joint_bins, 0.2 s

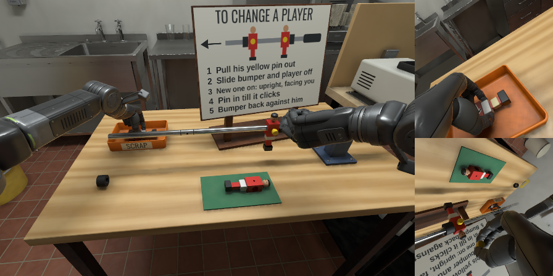R joints 64 49 -27 119 -110 67 77, 570 -187 206, 99 13 -8, -15 81 -57, 6, tips 17 34 125, 23 57 126, 6 53 124, -10 43 56, -22 42 51. L joints 104 30 -100 49 89 -50 31, 753 253 30, 2 -17 -99, -100 -9 -1, 12, tips 16 -27 124, 16 -62 125, 7 -45 63, -10 -43 56, -22 -42 51. Torso joints 188. Camera 166 2 436, 81 2 -59, 3 -100 0

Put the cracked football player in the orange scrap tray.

128 128 128 128 128 128 128 0 127 128 128 128 128 128 128 128 128 128 128 128 128 128 128 126 129 130 129 125 130 130 0 128 128 128 128 128 128 128 128 128 128 128 128 128 128 128 128
